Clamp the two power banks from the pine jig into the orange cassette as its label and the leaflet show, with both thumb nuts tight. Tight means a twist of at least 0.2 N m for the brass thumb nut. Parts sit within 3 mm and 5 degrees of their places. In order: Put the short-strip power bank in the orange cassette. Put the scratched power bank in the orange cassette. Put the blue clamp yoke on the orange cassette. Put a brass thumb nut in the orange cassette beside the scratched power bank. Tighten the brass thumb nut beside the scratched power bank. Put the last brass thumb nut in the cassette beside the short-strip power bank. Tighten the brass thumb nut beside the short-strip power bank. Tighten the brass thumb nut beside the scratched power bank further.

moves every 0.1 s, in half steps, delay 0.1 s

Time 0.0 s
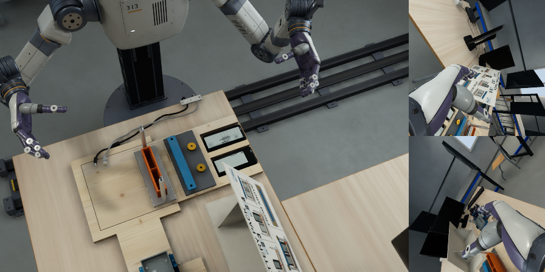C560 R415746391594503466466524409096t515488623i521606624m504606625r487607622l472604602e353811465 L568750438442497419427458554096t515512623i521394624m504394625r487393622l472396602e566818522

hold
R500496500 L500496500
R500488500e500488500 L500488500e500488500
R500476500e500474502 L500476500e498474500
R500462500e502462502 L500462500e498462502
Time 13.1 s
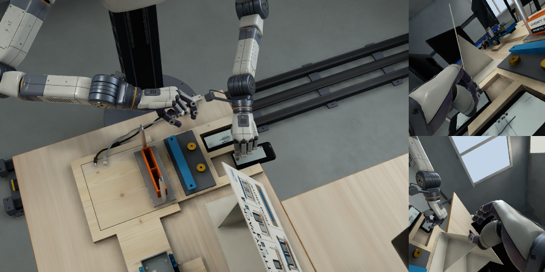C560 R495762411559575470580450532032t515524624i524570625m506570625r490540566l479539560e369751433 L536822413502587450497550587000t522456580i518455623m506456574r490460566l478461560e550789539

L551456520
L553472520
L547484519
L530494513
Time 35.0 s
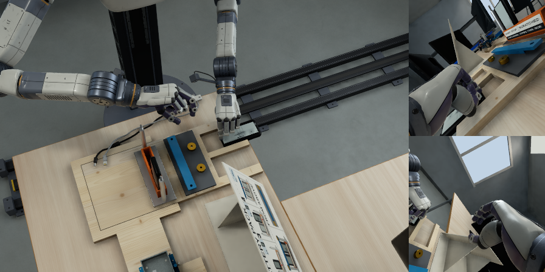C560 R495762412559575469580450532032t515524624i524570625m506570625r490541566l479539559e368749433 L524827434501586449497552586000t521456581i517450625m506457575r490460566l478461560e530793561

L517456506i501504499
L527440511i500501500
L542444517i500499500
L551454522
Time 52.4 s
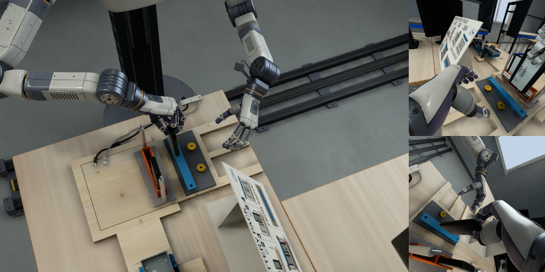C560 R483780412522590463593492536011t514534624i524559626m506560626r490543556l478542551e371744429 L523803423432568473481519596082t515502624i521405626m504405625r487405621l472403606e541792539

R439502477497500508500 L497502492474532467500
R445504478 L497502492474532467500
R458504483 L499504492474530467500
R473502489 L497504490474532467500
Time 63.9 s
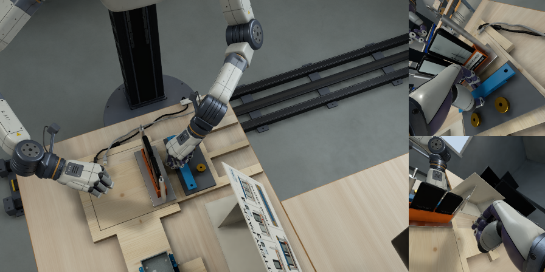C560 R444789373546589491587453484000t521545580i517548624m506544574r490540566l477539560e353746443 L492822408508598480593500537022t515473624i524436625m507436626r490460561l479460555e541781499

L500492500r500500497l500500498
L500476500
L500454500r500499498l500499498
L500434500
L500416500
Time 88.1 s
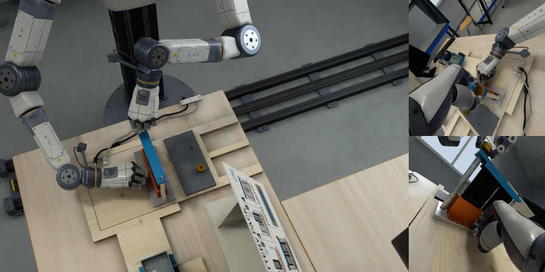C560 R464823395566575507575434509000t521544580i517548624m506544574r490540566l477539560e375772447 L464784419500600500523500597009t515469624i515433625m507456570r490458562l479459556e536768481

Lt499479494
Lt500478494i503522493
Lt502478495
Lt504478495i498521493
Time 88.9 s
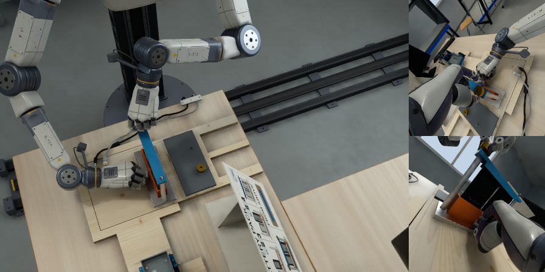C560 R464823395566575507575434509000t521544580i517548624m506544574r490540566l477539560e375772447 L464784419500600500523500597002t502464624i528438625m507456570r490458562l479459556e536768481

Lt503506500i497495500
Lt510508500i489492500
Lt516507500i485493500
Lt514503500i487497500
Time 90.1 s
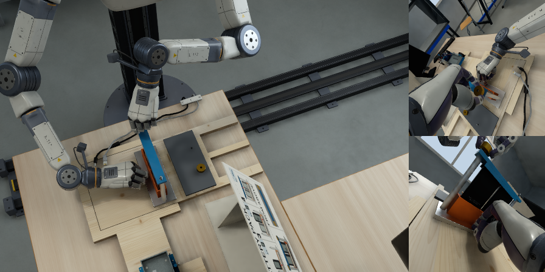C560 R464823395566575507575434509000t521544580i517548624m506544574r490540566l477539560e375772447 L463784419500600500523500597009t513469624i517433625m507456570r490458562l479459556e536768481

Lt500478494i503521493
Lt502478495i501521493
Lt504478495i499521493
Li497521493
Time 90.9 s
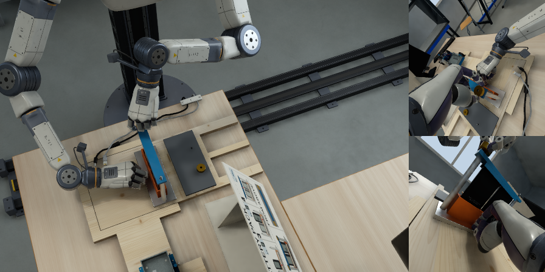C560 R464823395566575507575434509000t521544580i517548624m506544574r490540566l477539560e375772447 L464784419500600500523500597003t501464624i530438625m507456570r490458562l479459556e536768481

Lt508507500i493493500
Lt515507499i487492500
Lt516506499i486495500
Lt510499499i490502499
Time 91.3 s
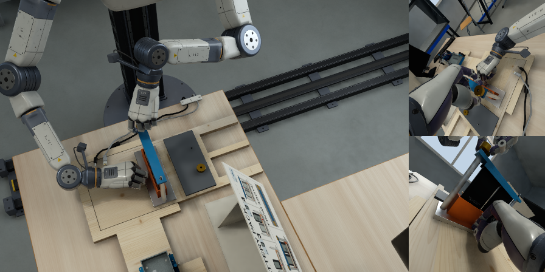C560 R464823395566575507575434509000t521544580i517548624m506544574r490540566l477539560e375772447 L464784419500600500523500597013t508471624i524431625m507456570r490458562l479459556e536768481

Lt505489498i497512498
Lt501481496i501519496
Lt496481495i503521494
hold
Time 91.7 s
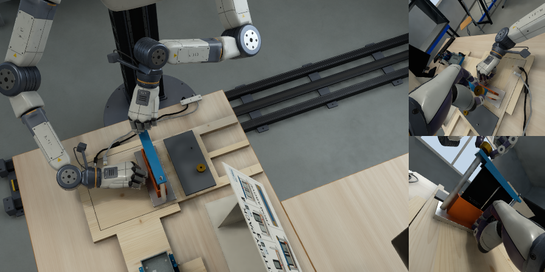C560 R464823395566575507575434509000t521544580i517548624m506544574r490540566l477539560e375772447 L464784419500600500523500597010t518469624i515433625m507456570r490458562l479459556e536768481

Li504520493
Lt498481494i505521493
Lt499480494i505521493
Lt500479494i504521493
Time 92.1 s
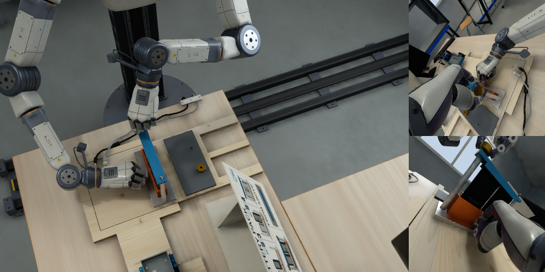C560 R464823395566575507575434509000t521544580i517548624m506544574r490540566l477539560e375772447 L463784419500600500523500597009t513469624i517434625m507456570r490458562l479459556e536768481

Lt501478495i502521493
Lt503478495i500521493
Lt505478495i497521493
Lt497498500i502503500
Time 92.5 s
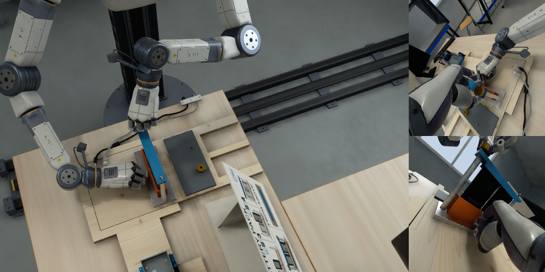C560 R464823395566575507575434509000t521544580i517548624m506544574r490540566l477539560e375772447 L464784419500600500523500597003t504464624i527438625m507456570r490458562l479459556e536768481

Lt497501500i503501500
Lt496502500i505499500
Lt499503500i502497499
Lt504507500i495494499
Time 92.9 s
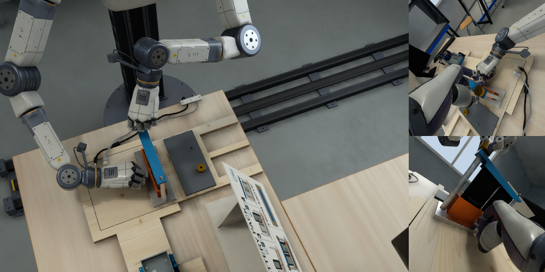C560 R464823395566575507575434509000t521544580i517548624m506544574r490540566l477539560e375772447 L464784419500600500523500597004t500465624i532438625m507456570r490458562l479459556e536768481

Lt512508500i488492500
Lt516507500i485494500
Lt513502500i489499500
Lt507493499i495508499
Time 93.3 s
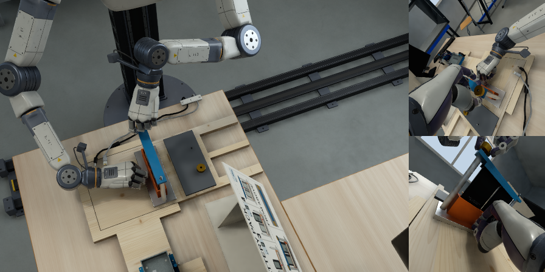C560 R464823395566575507575434509000t521544580i517548624m506544574r490540566l477539560e375772447 L464784419500600500523500597015t511473624i521430625m507456570r490458562l479459556e536768481

Lt502483496i500517497
Lt501479495i503521495
Lt496482495i503520494
Lt496482494
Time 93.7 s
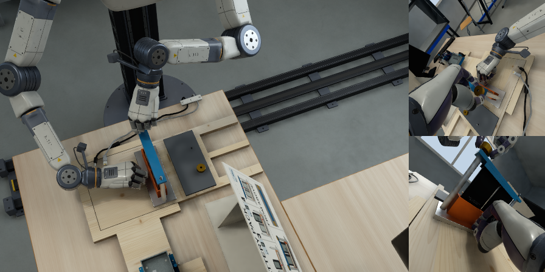C560 R464823395566575507575434509000t521544580i517548624m506544574r490540566l477539560e375772447 L464784419500600500523500597010t517469624i515433625m507456570r490458562l479459556e536768481

Lt497481494i504521493
L502504496t498480494
Lt499479494i504521493
Lt500478494i502521493
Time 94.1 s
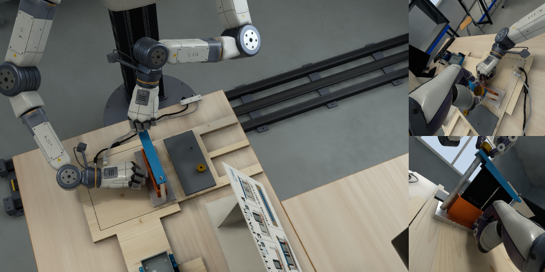C560 R464823395566575507575434509000t521544580i517548624m506544574r490540566l477539560e375772447 L463784419500600500523500597009t511468624i519434625m507456570r490458562l479459556e536768481

Lt502478495i501522493
Lt504478495
Lt506478495i497521493
Lt498499500i504502500
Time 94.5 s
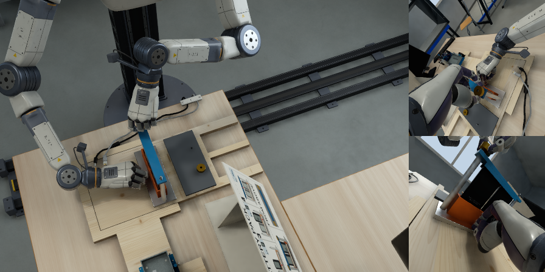C560 R464823395566575507575434509000t521544580i517548624m506544574r490540566l477539560e375772447 L463784419500600500523500597003t504465624i526438625m507456570r490458562l479459556e536768481

Lt496502500i505499500
Lt497503500
Lt501506500i498495499
Lt509508500i491493499
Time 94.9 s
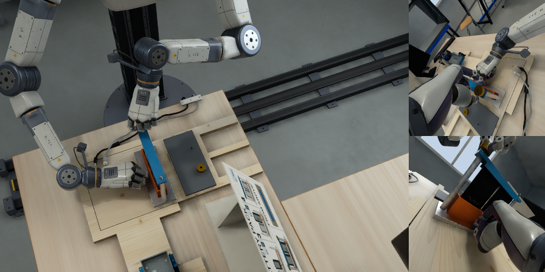C560 R464823395566575507575434509000t521544580i517548624m506544574r490540566l477539560e375772447 L464784419500600500523500597004t500465624i532438625m507456570r490458562l479459556e536768481

Lt515508500i485493500
Lt515505500i486496500
Lt509497499i492503500
Lt504487497i499514497
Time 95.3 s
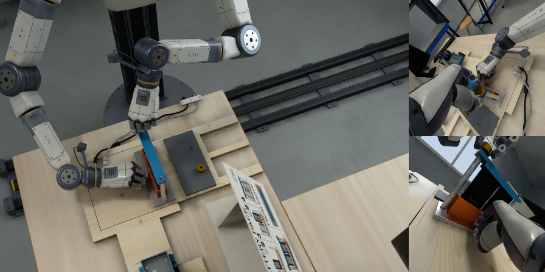C560 R464823395566575507575434509000t521544580i517548624m506544574r490540566l477539560e375772447 L464784419500600500523500597016t514473624i517430625m507456570r490458562l479459556e536768481

Lt502480495i503520495
Lt497482495i504521494
Lt496482495
Lt496481494
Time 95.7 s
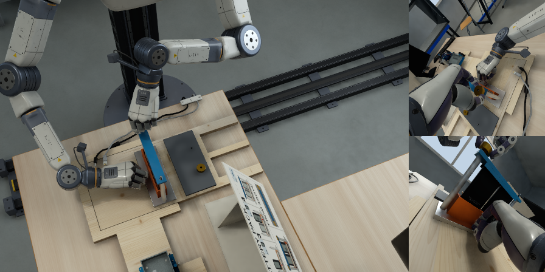C560 R464823395566575507575434509000t521544580i517548624m506544574r490540566l477539560e375772447 L464784419500600500523500597010t517469624i516433625m507456570r490458562l479459556e536768481

Li503521493
Lt500479494i504521493
Lt501478494
Lt502478495i502521493
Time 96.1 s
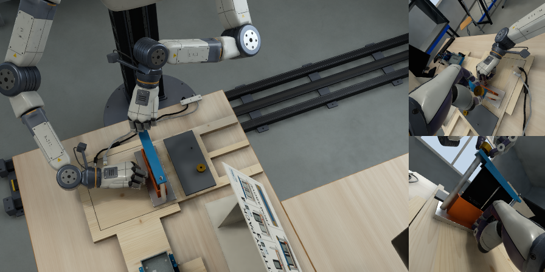C560 R464823395566575507575434509000t521544580i517548624m506544574r490540566l477539560e375772447 L463784419500600500523500597008t510468624i520434625m507456570r490458562l479459556e536768481

Lt504478495i499521493
Li498521493
Lt498498500i503503500
Lt497502501i503500500
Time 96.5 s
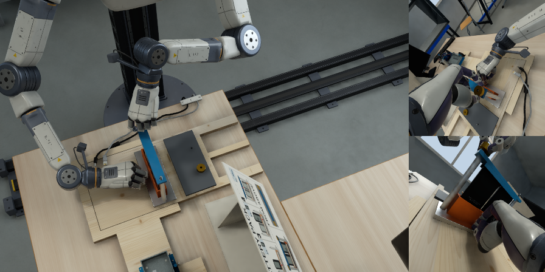C560 R464823395566575507575434509000t521544580i517548624m506544574r490540566l477539560e375772447 L464784419500600500523500597000t503463623i529440625m507456570r490458562l479459556e536768481

Lt496503501i503497500
Lt499504500i500496500
Lt506507500i494493500
Lt514508500i487493500
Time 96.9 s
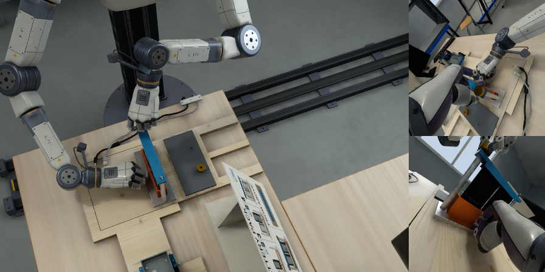C560 R464823395566575507575434509000t521544580i517548624m506544574r490540566l477539560e375772447 L464784419500600500523500597005t499466624i532437625m507456570r490458562l479459556e536768481

Lt516507500i484495500
Lt512501499i490500499
Lt506491498i496509498
Lt502482496i502518496
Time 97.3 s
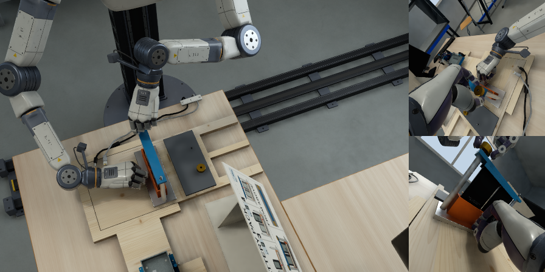C560 R464823395566575507575434509000t521544580i517548624m506544574r490540566l477539560e375772447 L464784419500600500523500597016t516473624i516430625m507456570r490458562l479459556e536768481

Lt501480495i503521495
Lt496482495
Lt496482494i503520494
Lt496481494i504521493
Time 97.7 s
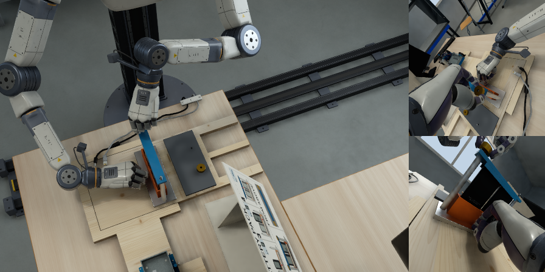C560 R464823395566575507575434509000t521544580i517548624m506544574r490540566l477539560e375772447 L464784419500600500523500597009t517469624i516433625m507456570r490458562l479459556e536768481

Lt498480494
Lt499479494i504521493
Lt501478494i503521493
Lt502478495i501522493
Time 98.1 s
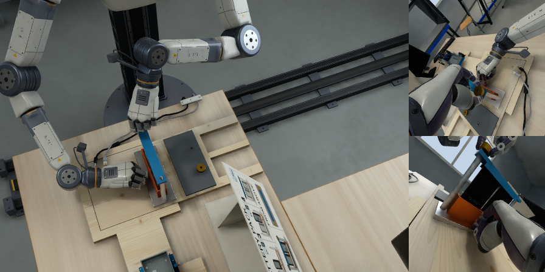C560 R464823395566575507575434509000t521544580i517548624m506544574r490540566l477539560e375772447 L463784419500600500523500597008t510468624i521434625m507456570r490458562l479459556e536768481

Lt505478495
Li495520493
Lt497500500i503501500
Lt496502500i505498500
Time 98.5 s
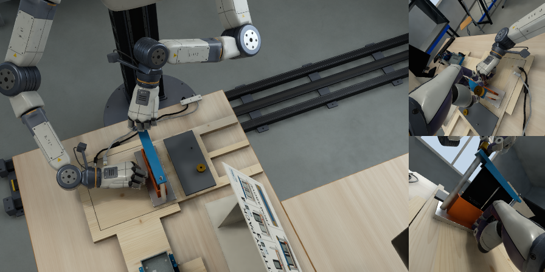C560 R464823395566575507575434509000t521544580i517548624m506544574r490540566l477539560e375772447 L464784419500600500523500597001t503464624i528439625m507456570r490458562l479459556e536768481

Lt497504500i503497499
Lt503506500i497494499
Lt510508500i489492500
Lt516507500i485493500
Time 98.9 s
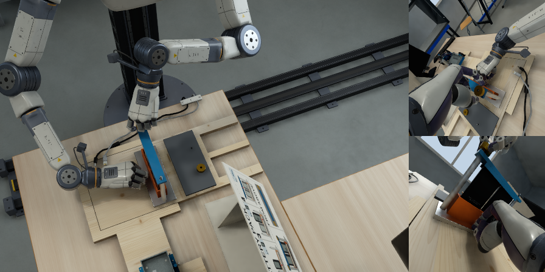C560 R464823395566575507575434509000t521544580i517548624m506544574r490540566l477539560e375772447 L464784419500600500523500597006t500467624i531436624m507456570r490458562l479459556e536768481

Lt514503500i487498500
Lt508495499i493506499
Lt503485497i499515497
Lt501480495i503521495
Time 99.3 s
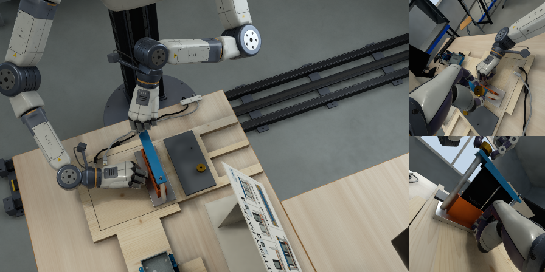C560 R464823395566575507575434509000t521544580i517548624m506544574r490540566l477539560e375772447 L464784419500600500523500597012t517470624i515432624m507456570r490458562l479459556e536768481

Lt497482495i504520495
Li504520494
Lt497481494
Lt498480494i503521493
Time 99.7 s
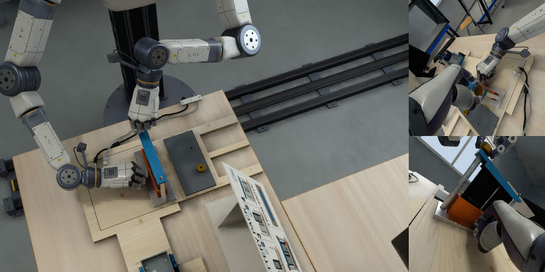C560 R464823395566575507575434509000t521544580i517548624m506544574r490540566l477539560e375772447 L464784419500600500523500597009t515469624i517433625m507456570r490458562l479459556e536768481

Lt499479494i503521493
Lt500478494i503521493
L502504496t502478495i502522493
Lt503478495
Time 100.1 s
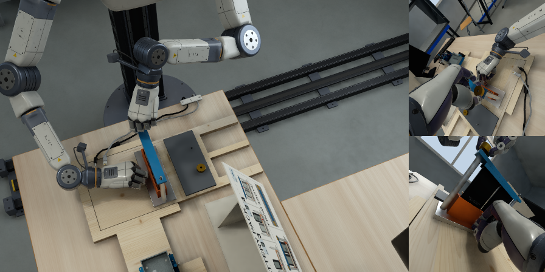C560 R464823395566575507575434509000t521544580i517548624m506544574r490540566l477539560e375772447 L463784419500600500523500597007t508467624i522435625m507456570r490458562l479459556e536768481

Lt506478495i498521493
Lt498498500i503502500
Lt497502500i504499500
Lt497503500i503497500
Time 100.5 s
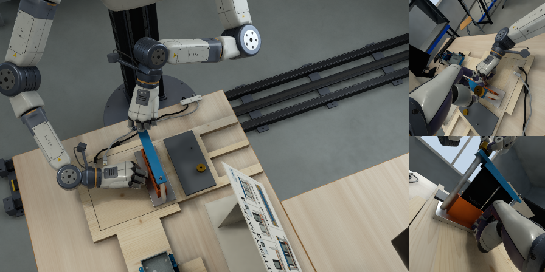C560 R464823395566575507575434509000t521544580i517548624m506544574r490540566l477539560e375772447 L464784419500600500523500597000t502463624i530440625m507456570r490458562l479459556e536768481

Lt500505500i499496500
Lt507508500i492493500
Lt514508500i486493500
Lt516506500i485495500
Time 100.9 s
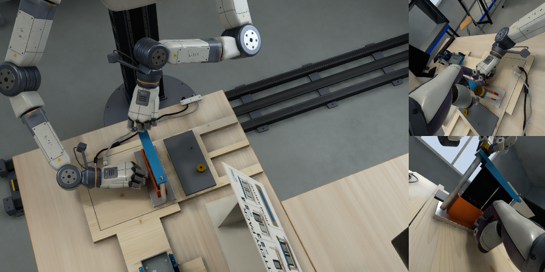C560 R464823395566575507575434509000t521544580i517548624m506544574r490540566l477539560e375772447 L464784419500600500523500597008t502468624i529434625m507456570r490458562l479459556e536768481

Lt511499499i491502499
Lt505489498i498511498
Lt501481495i502519495
Lt496481495i503521494
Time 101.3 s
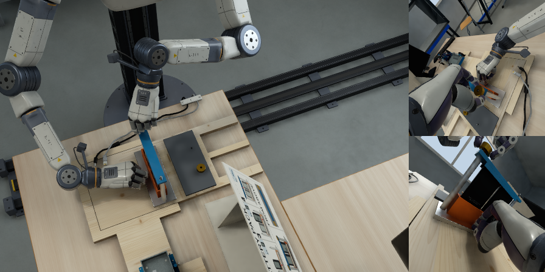C560 R464823395566575507575434509000t521544580i517548624m506544574r490540566l477539560e375772447 L464784419500600500523500597012t518470623i515432625m507456570r490458562l479459556e536768481

hold
Lt497482495i504520494
Lt498481494
Lt499480494i504521493
